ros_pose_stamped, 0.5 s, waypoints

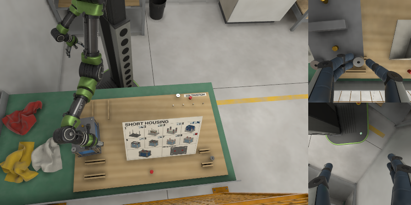R 129 -222 747, 0 0 -100, 100 0 0, 126, tips 0 -75 146, 12 74 147, -12 74 147. L 439 596 1007, -1 0 -100, -78 63 1, 28, tips 0 23 145, 12 -22 146, -12 -22 147. Base. Camera 389 927 2075, -31 -27 -91, -76 65 7
right_pose: {position: {x: 0.1288, y: -0.2215, z: 0.7474}, orientation: {x: 0.707, y: 0.707, z: 0.000, w: 0.000}}
right_gripper: {position: 0.1261}
right_thumb: {thumb_x: 0.0000, thumb_y: -0.0749, thumb_z: 0.1456}
right_index: {index_x: 0.0115, index_y: 0.0737, index_z: 0.1467}
right_middle: {middle_x: -0.0115, middle_y: 0.0737, middle_z: 0.1467}
left_pose: {position: {x: 0.4385, y: 0.5961, z: 1.0066}, orientation: {x: 0.431, y: -0.902, z: -0.003, w: 0.002}}
left_gripper: {position: 0.0278}
left_thumb: {thumb_x: 0.0000, thumb_y: 0.0227, thumb_z: 0.1454}
left_index: {index_x: 0.0115, index_y: -0.0221, index_z: 0.1464}
left_middle: {middle_x: -0.0115, middle_y: -0.0222, middle_z: 0.1465}
base: {forward: 0.0000, left: 0.0000, turn_left: 0.000}

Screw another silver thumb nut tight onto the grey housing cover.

right_pose: {position: {x: 0.1286, y: -0.2213, z: 0.7474}, orientation: {x: 0.707, y: 0.707, z: 0.000, w: 0.000}}
right_thumb: {thumb_x: 0.0000, thumb_y: -0.0748, thumb_z: 0.1456}
right_index: {index_x: 0.0115, index_y: 0.0736, index_z: 0.1468}
right_middle: {middle_x: -0.0115, middle_y: 0.0736, middle_z: 0.1468}
left_pose: {position: {x: 0.4386, y: 0.5961, z: 1.0065}, orientation: {x: 0.431, y: -0.903, z: -0.003, w: 0.001}}
left_gripper: {position: 0.0032}
left_thumb: {thumb_x: 0.0000, thumb_y: 0.0124, thumb_z: 0.1437}
left_index: {index_x: 0.0115, index_y: -0.0138, index_z: 0.1459}
left_middle: {middle_x: -0.0115, middle_y: -0.0129, middle_z: 0.1466}
base: {forward: 0.0000, left: 0.0001, turn_left: 0.000}
